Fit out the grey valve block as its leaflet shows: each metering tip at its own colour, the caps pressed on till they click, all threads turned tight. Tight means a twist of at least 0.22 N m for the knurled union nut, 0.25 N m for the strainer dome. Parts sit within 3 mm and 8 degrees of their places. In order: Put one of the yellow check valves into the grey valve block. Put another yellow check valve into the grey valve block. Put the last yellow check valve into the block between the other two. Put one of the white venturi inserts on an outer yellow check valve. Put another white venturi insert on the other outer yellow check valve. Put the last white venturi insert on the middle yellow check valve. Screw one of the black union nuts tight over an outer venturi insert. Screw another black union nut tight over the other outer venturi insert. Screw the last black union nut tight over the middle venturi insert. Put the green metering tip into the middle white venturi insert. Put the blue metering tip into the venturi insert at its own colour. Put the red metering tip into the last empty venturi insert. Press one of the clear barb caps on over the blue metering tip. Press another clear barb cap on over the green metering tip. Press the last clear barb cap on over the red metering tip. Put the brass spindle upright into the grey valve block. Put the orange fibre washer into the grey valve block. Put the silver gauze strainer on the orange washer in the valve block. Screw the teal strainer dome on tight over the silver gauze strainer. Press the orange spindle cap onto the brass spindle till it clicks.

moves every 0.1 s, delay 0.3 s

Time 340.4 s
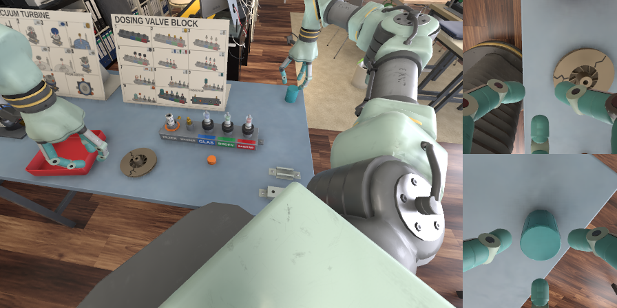C552 R560602415500600500599500487058t500463646i532519646m469518646e581541348 L416589315500600500461500592032t500524646i520488646m479488646e388523251 E459552

R500511498
hold
hold
hold
hold
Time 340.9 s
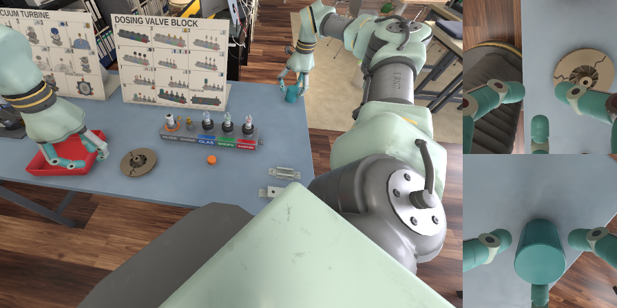C552 R560611415500600500599500487058t500463646i532519646m469518646e582544348 L416589315500600500461500592032t500524646i520488646m479488646e388523250 E459552

Rt500503500i497498500m503498500
R500499498t500511500i490494500m509495500
Rt500506500i496498500m504498500
Rt500506499i493496498m507496498
Rt500502500i498499500m502499500
Ri500500501m500500501
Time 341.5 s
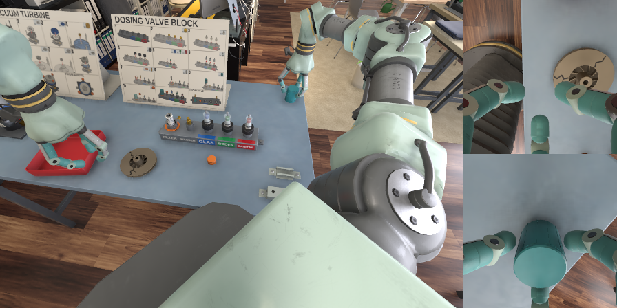C552 R560611415500600500599500487045t500470646i527516646m473516646e582545348 L416589315500600500461500592032t500524646i520488646m479488646e388523251 E459552

Rt500508498i490494497m510494497
Rt500516493i480488490m520488490
Rt500520491i474485486m526485486
hold
R500496498
R500494498
R500491498i475487487
R500490498
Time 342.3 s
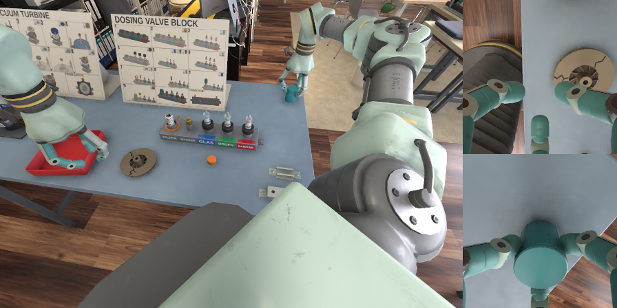C552 R560611415500600500599500487038t500474646i524513646m476514646e582545348 L416589315500600500461501592032t500524646i520488646m479488646e388523250 E459552

hold
R500494498
hold
hold
hold
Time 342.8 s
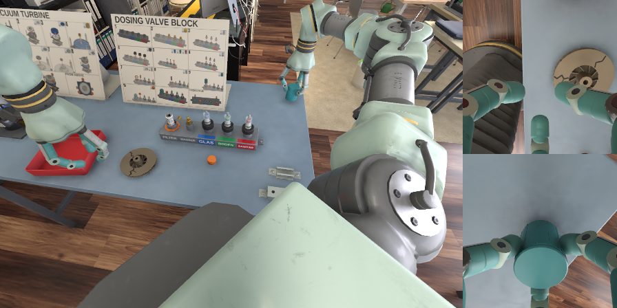C552 R560609415500600500599500487038t500474646i524514646m476514646e582544348 L416589315500600500461500592032t500524646i520488646m479488646e388523251 E459552

hold
hold
hold
R500497497
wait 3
R491495495500496500500
R481492490500490500500
R466487484500483500500e496491501
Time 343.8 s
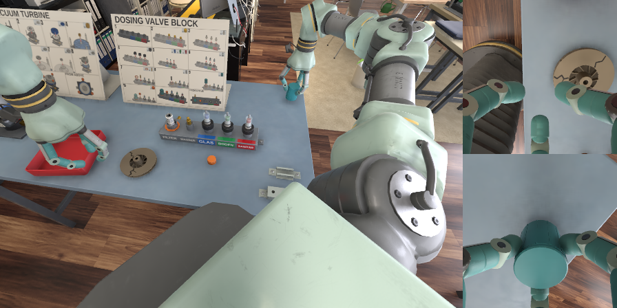C552 R560609415500600500599500487038t500474646i524514646m476514646e582544348 L416589315500600500461500592032t500524646i520488646m479488646e388523251 E459552

R454483479500476500500
R440478473500469501500
R430475468500464501500m525487487
R423473465500461500500
R421473464500459500500
